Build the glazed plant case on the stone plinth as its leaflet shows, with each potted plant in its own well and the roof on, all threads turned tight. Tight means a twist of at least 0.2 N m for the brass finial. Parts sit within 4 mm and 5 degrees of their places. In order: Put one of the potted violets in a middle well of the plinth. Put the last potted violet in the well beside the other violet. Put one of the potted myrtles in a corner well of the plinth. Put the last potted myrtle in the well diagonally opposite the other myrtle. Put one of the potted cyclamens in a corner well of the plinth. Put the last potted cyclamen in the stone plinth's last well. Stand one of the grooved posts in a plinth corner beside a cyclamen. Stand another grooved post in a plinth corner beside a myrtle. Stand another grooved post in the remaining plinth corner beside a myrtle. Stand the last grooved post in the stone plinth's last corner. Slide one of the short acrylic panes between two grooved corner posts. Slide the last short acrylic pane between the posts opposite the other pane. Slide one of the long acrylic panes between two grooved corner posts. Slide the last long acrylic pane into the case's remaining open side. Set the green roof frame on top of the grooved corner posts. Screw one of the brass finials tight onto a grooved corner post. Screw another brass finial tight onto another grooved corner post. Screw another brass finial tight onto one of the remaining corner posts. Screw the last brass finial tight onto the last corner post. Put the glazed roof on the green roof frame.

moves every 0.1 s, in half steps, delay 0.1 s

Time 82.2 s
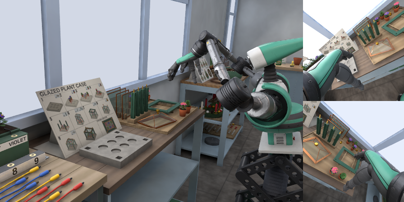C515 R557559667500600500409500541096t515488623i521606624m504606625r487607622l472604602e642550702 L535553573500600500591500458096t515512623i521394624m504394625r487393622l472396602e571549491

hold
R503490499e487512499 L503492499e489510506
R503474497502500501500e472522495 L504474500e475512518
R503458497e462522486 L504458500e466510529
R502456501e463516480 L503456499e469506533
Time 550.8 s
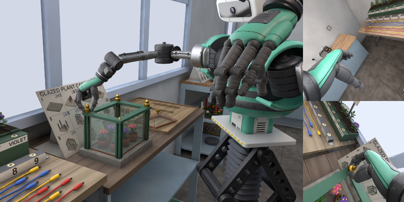C515 R434579521501600499400501497017t515530624i524562625m506563625r490541557l478541552e511526591 L534518361500600500581500558096t515512623i521394624m504394625r487393622l472396602e631503382

R500498500503620499500e450500406
R500498500503622499500
R502498501503620499500i498492497r499502499e458502387
R504498502503618499500e468496389
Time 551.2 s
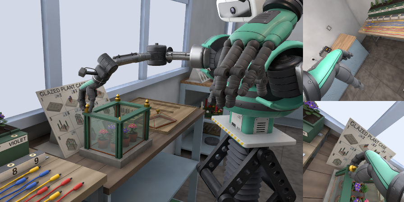C515 R434579521500600499430501571017t515530624i524562625m506563625r490542556l478542551e501527574 L534518361500600500581500558096t515512623i521394624m504394625r487393622l472396602e631503382

R504498500503584497500
hold
R502498501501508498500t502515496i499493498
Rt501510497i499495498m501494497
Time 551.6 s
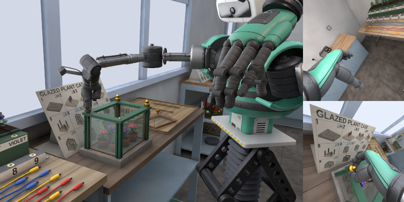C515 R434579521500600500480500598017t515530624i523562625m505563625r490543556l478542551e497527559 L533518361500600500581500558096t515512623i521394624m504394625r487393622l472396602e631503381

hold
Rt501507498i500497499m500496498e500490500
R500498500500498500500t500501500i500499500m499499500
R500496500500490500500t500499500i500501500m499500500e501482509
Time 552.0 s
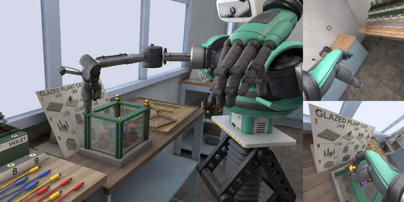C515 R434579521501600500480500598018t515530624i523563625m506563625r490543556l478542551e497526559 L534518361500600500581500558096t515512623i521394624m504394625r487393622l472396602e631503381

R502494501500478500500t500499500i500501500m499501500e502482520
R502494501500454500500t500498500i500502500m500502500
R500494500500420500500t500498500i500502500m500503500e518482572
R499496502500390500500t500496500i500504500m500505500r500498502l500499502
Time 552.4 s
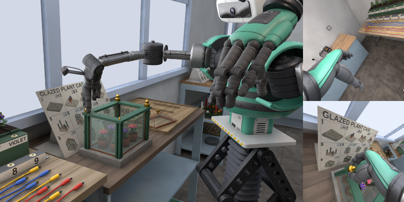C515 R434579521501600500464500593023t515528624i524565625m505565625r490543556l478542551e498523563 L534518361500600500581500558096t515512623i521394624m504394625r487393622l472396602e631504381

R499498502498378499500i500504500m501504500r500499504l500499503
R501500503498376499500r501497504l501498506
R500500500498376499500r500499506
R500500500500378500500i500501500r500500504l500500503
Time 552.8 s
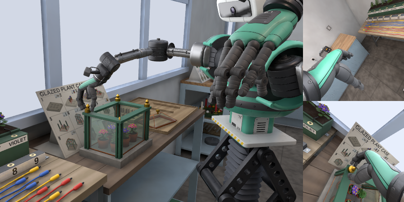C515 R434578521501600501409501540031t515524624i524569625m506570625r490541559l478540554e505522582 L534518361500600500581500558096t515512623i521394624m504394625r487393622l472396602e632503382

R498500499500386500500r500500504l500500502
R497498501497394501500e528502538
R497498501496400500500r500500502l501500501
R497498503496404500500l501500501
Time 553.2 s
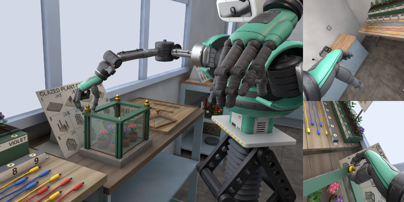C515 R434578521501600502407501463031t515524624i524570625m506570625r490540565l478539558e513523594 L534518361500600500581500558096t515512623i521394624m504394625r487393622l472396602e632503382

R497498501498406499500r500500501
R497500501498406499500
R498500499498402499500
R498502499498394499500
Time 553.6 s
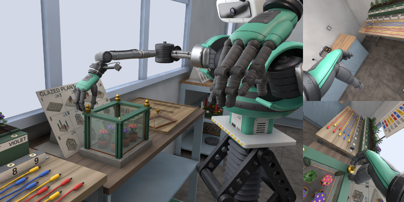C515 R434578521500600501449501414032t515524624i524570625m506570625r490540566l479539559e512526592 L534518361500600500581500558096t515512623i521394624m504394625r487393622l472396602e631504381

R498506499500386500500
R499506497498412499500
R502502496499456497500
R502500501501488498500
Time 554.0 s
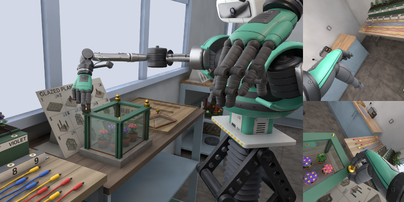C515 R433579521500600500516500401032t515524624i524570625m506570625r490540566l479539559e502530577 L534518361500600500581500558096t515512623i521394624m504394625r487393622l472396602e631504381

hold
hold
hold
hold
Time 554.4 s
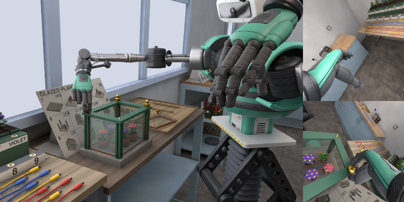C515 R433579521500600500522500402032t515524624i524570625m506570625r490540566l479539559e502530574 L534518361500600500581500558096t515512623i521394624m504394625r487393622l472396602e631504381

R496502498
hold
hold
hold
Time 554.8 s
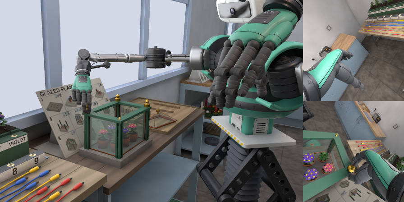C515 R433579521500600500522500402032t515524624i524570625m506570625r490540566l479539559e501530574 L534518361500600500581500558096t515512623i521394624m504394625r487393622l472396602e631504381

R500500500502502501500t500503500i500497500m500496500
R500500500502506501500t500504500i500492500m500495500
R500500500499510502500t500504500i500496500m500495500
R502500501499518502500t500504500i500496500m500495500
